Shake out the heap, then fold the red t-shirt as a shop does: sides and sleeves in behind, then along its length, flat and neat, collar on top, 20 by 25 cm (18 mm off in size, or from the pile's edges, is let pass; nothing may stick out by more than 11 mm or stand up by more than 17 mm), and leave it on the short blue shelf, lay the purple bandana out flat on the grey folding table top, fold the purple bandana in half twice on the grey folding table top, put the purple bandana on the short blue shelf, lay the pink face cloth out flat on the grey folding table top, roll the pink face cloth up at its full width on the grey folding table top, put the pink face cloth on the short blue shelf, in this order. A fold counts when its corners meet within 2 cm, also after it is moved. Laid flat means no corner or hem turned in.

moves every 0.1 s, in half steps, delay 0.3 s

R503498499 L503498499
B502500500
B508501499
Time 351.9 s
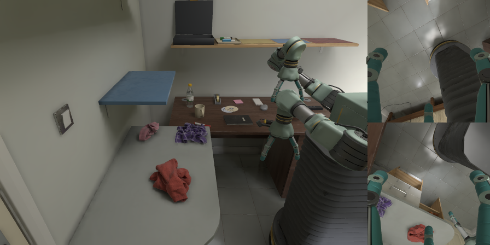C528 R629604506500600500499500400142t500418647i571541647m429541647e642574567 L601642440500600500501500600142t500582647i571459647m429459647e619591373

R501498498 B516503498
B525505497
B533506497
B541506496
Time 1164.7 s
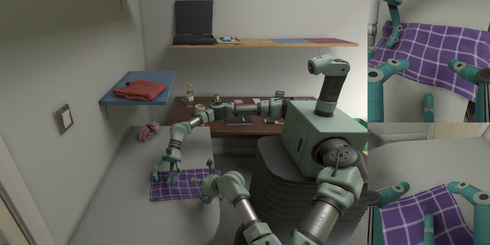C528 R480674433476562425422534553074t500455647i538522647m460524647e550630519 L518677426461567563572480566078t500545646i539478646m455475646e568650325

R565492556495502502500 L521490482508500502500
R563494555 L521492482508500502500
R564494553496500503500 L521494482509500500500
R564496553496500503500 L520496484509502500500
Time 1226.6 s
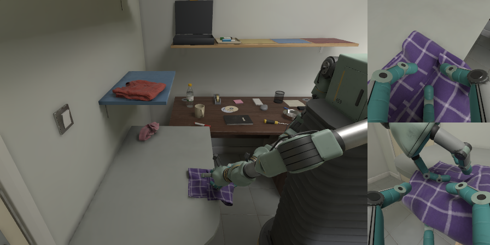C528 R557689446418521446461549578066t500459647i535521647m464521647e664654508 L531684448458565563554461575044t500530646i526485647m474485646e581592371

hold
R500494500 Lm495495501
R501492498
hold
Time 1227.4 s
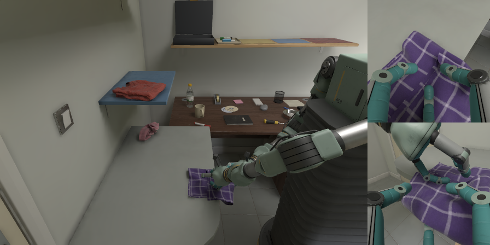C528 R557687446418521446461549578066t500459647i535521647m464521647e662653512 L531684448458565563554461575044t500530646i526485647m474485647e581592371

hold
hold
hold
Lm495495500
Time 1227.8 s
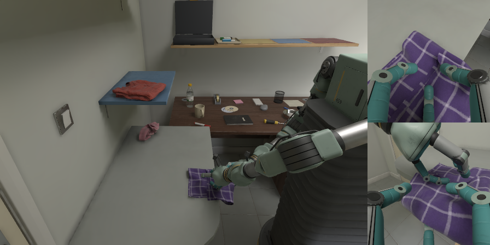C528 R557687446418521446461549578066t500459647i535521647m464521647e661653513 L531684448458565563554461575044t500530646i526485647m474485647e581592371

L500502500
L495500502
L487500502
L480500503
L475500504
L471500503m497494502
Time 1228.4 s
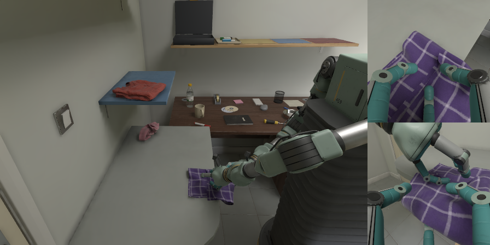C528 R557687446418521446461549578066t500459647i535521647m464521647e661653514 L530684448458565563554461575044t500530646i526485647m473485646e581593371

L470500504
L471500503
L471500503m498495501
L471500503
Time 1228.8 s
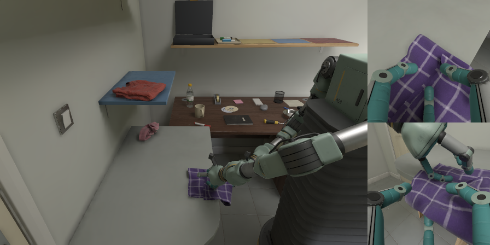C528 R557687446418521446461549578066t500459647i535521647m464521647e661653513 L526683448458565563554461575045t500530646i526485647m472485646e582595371

L471498503m499496501
L473498504m499496500
L473498504m499497500
L473500504
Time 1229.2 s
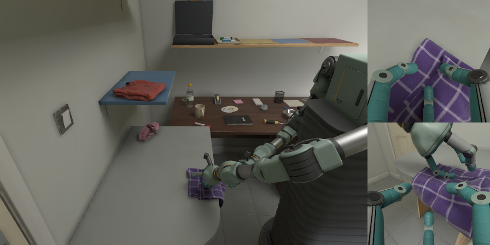C528 R557687445418521446461549578066t500459647i535521647m464521647e661653514 L520683449458565563554461575045t500530646i526485647m473484647e584601371

L475498504
L482500504m499498500
L489500503
Lm498499501
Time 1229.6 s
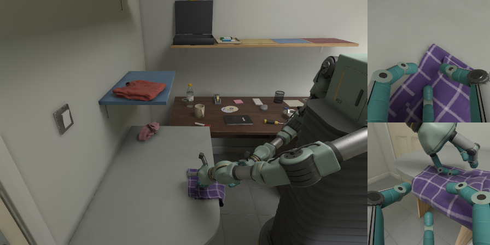C528 R557687446418521446461549578066t500459647i535521647m464521647e661653514 L515683450458565564554461575045t500530646i526485647m474483647e586607374

hold
hold
hold
L504498502
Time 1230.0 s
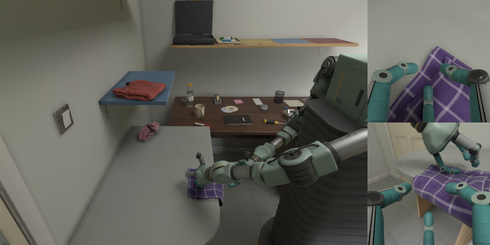C528 R557687446418521446461549578066t500459647i535521647m464521647e661653514 L513684450458565564554461575044t500530646i526485647m474484647e587609377

L501498503m498498500
L498498504499498502500
L494498506
L492498507501496503500
L489498508502496501500
L489498508502494501500
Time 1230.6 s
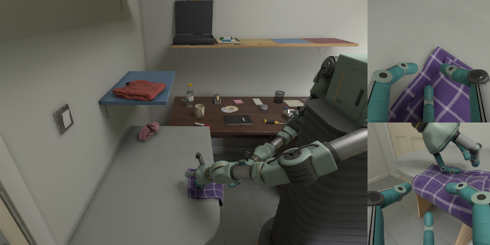C528 R557687446418521446461549578066t500459647i535521647m464521647e661653514 L512684450458565563553461575044t500530646i526485647m474485647e587609378

L489498508
L489498508502494501500
L489498508502494501500
L490498506
